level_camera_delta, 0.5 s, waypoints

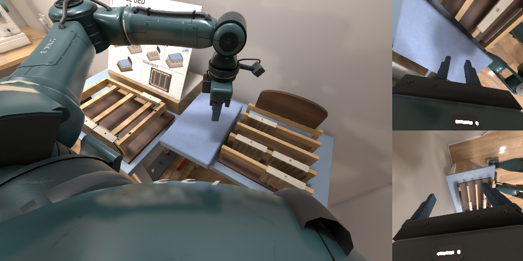R 490 116 234, 1 100 0, -52 0 -86, 110. L 58 325 329, -3 100 1, -9 0 -100, 34. Base. Head 31 52. Camera 466, 0 78 62, 100 0 0

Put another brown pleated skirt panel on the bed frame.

R500500500500500500500 L598514438499554496500 B500500500
